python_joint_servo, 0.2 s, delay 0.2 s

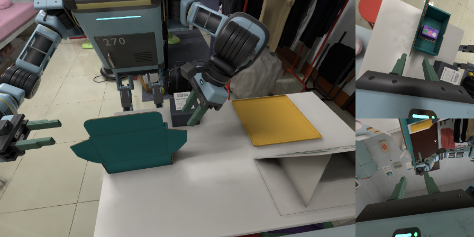R joints 83 24 -30 52 126 -85 102, 636 -148 250, -3 100 -2, -100 -3 1, 46. L joints 106 36 -62 71 97 -92 -47, 615 202 233, 3 -45 -89, -99 -12 3, 43. Torso joints 424. Base. Camera 960 132 586, -69 7 -72, 13 99 -3
right.servo_j([1.445, 0.415, -0.523, 0.912, 2.206, -1.488, 1.788])
right.gripper.move(0.046)
left.servo_j([1.846, 0.620, -1.081, 1.243, 1.690, -1.612, -0.826])
left.gripper.move(0.043)
torso.move(0.424)
base.move(0.000, 0.000, 0.000)

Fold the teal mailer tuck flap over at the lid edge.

right.servo_j([1.425, 0.355, -0.536, 0.975, 2.169, -1.398, 1.815])
right.gripper.move(0.043)
left.servo_j([1.772, 0.559, -1.069, 1.146, 1.684, -1.555, -1.001])
left.gripper.move(0.036)
